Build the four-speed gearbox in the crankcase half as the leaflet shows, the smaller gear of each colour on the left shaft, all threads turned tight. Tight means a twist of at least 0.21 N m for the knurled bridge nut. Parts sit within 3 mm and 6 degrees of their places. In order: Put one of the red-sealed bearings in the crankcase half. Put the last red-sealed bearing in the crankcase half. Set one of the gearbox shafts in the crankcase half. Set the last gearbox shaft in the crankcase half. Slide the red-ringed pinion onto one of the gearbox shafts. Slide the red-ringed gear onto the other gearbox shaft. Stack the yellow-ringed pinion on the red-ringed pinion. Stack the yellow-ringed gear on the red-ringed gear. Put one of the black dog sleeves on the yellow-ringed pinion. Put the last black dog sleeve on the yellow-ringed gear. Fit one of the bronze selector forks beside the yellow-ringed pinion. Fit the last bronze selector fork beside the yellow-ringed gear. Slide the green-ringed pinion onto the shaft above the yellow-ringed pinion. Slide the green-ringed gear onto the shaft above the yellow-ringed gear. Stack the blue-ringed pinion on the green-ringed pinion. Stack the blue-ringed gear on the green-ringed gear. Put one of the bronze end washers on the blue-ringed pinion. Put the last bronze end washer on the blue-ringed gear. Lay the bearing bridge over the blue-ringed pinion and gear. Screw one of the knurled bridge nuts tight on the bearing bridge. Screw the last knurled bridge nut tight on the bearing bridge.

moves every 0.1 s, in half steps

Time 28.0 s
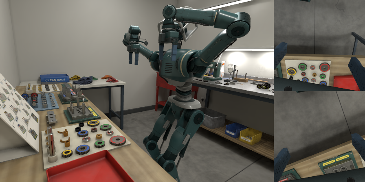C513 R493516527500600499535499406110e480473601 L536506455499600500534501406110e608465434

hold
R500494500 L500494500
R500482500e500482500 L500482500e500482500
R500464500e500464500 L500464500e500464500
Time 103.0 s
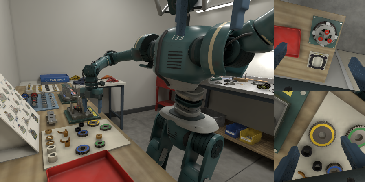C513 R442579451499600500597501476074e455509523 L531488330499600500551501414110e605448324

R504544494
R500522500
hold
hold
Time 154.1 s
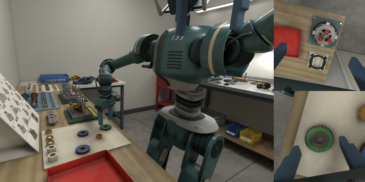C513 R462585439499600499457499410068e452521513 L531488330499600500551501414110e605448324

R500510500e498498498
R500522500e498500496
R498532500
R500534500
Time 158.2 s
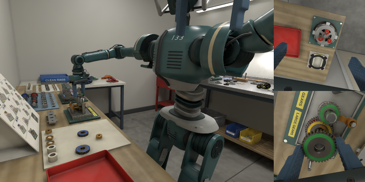C513 R410566492499600501460500408056e469497538 L531488330499600500551501414110e605448324

R500538500
R500540500
R502536498
R500526498
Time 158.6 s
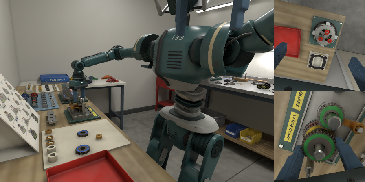C513 R410574492499600501460500408056e468499537 L531488330499600500551501414110e605448324

R500514500
R500506500
hold
hold
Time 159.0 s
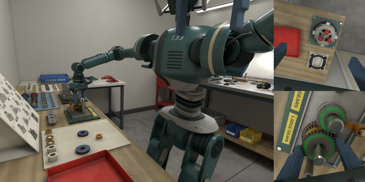C513 R410577492499600501460500408056e467499536 L531488330499600500551501414110e605448324

hold
R500500500500500500510
R500500500500500500507
hold
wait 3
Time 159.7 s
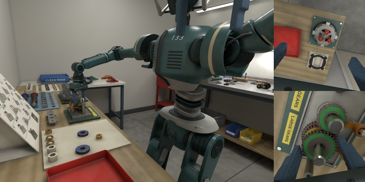C513 R410577492499600501460500408063e467499536 L531488330499600500551501414110e605448324

R500486500
R502468500
R510446494
R520434486500500500495
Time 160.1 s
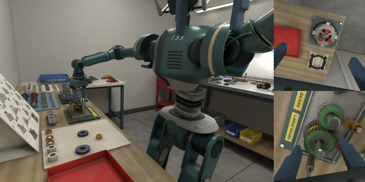C513 R411570491499600501460500408063e469498538 L531488330499600500551501414110e605448324

R534440470
R546454452
R551478430500498498500
R551498414
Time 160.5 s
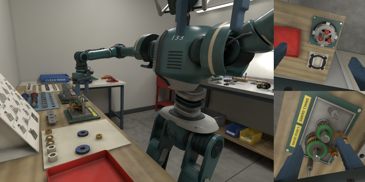C513 R420560481499600500461500408058e469496538 L531488330499600500551501414110e605448324

R547516406
R541526404e452532456
R535534402
R529536402
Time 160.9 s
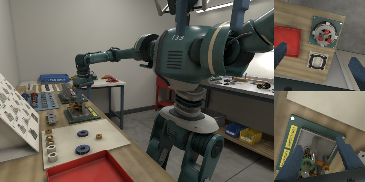C513 R429565461499600500461500408058e459503529 L531488330499600500551501414110e605448324

R527542404
R525544406
R523548406500498500500
R521548406
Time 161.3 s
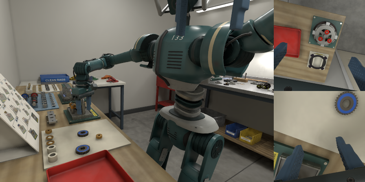C513 R434575440500600500461500408058e450514513 L531488330499600500551501414110e605448324

R519546410
R517544420e481534428
R513532440e488522446
R510520462e494514468
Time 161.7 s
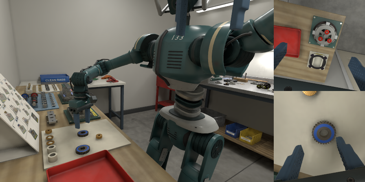C513 R438584423500600501461500408058e445522498 L531488330499600500551501414110e605448324

R506510484
hold
R498500500498500500500
hold
